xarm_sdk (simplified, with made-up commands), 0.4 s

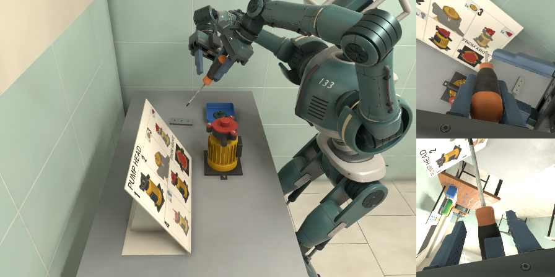R 450 -44 391, 11 83 -54, -83 -23 -51, 56. L 430 -27 407, 49 -18 -85, 10 -96 26, 29. Base. Camera 644 824 808, -18 -78 -59, -98 20 3
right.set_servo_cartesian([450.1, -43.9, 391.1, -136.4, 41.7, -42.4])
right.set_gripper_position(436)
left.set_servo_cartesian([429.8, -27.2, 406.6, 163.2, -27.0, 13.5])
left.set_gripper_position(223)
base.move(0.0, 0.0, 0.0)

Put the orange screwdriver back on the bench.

right.set_servo_cartesian([451.6, -32.1, 383.5, -136.4, 41.7, -42.4])
left.set_servo_cartesian([429.6, -27.3, 406.9, 163.2, -27.1, 13.5])
left.set_gripper_position(0)
